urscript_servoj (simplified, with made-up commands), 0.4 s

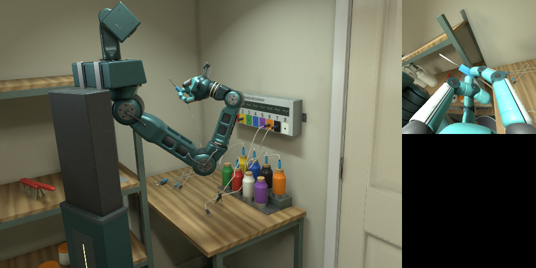R joints 49 44 115 158 -84 135, 319 -54 586, 11 98 -15, 54 -18 -82, 19, tips 0 29 107, 10 6 152, -10 6 152. Torso joints 716. Base. Camera -727 -948 755, 77 59 -25, 60 -80 -5
servoj([0.8636, 0.7684, 2.0150, 2.7647, -1.4739, 2.3519])
rq_move(222)
set_thumb([0.000, 0.029, 0.107])
set_index([0.010, 0.006, 0.152])
set_middle([-0.010, 0.006, 0.152])
set_torso([0.716])
set_base([0.000, 0.000, 0.0000])

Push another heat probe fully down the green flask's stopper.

servoj([0.8644, 0.7675, 2.0149, 2.7655, -1.4739, 2.3519])
rq_move(225)
set_index([-0.010, -0.006, 0.138])
set_middle([0.009, -0.006, 0.138])
set_base([0.000, 0.000, -0.0001])
